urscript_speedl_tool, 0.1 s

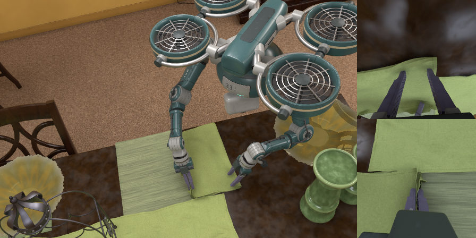R -126 1484 703, 18 87 -46, -98 12 -15, 3. L 57 1486 731, -44 90 -7, 14 0 -99, 45. Camera 1510, -10 80 59, 99 12 0

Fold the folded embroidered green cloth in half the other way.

speedl(in_tool([0.000, 0.000, 0.000, 0.00, 0.00, 0.00]), a=5) # right
rq_move(253) # right
speedl(in_tool([0.000, 0.000, 0.000, 0.00, 0.00, 0.00]), a=5) # left
rq_move(111) # left
